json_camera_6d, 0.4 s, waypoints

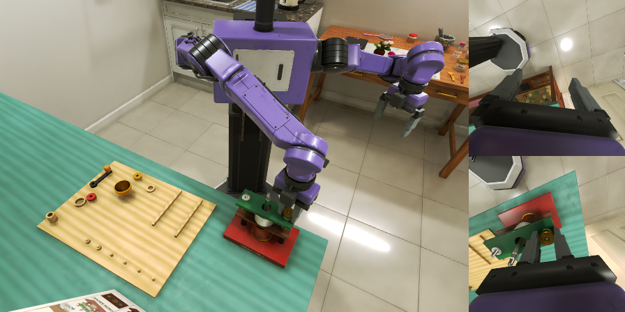R 142 146 689, -2 72 69, 78 45 -45, 29. L 500 -103 849, -2 72 69, 50 61 -62, 94. Base. Camera 1553, 2 -72 -69
{"right": {"position": [0.142, 0.146, 0.689], "rotation": [0.630, -0.526, 0.572, 0.777, 0.445, -0.445], "gripper": 0.029}, "left": {"position": [0.500, -0.103, 0.849], "rotation": [0.867, -0.329, 0.373, 0.497, 0.607, -0.620], "gripper": 0.094}, "base": [0.000, 0.000, 0.000]}

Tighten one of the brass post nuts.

{"right": {"position": [0.142, 0.145, 0.690], "rotation": [0.986, -0.099, 0.136, 0.167, 0.683, -0.711], "gripper": 0.040}, "left": {"position": [0.500, -0.104, 0.849], "rotation": [0.867, -0.329, 0.373, 0.497, 0.607, -0.620], "gripper": 0.094}, "base": [0.000, 0.000, 0.000]}
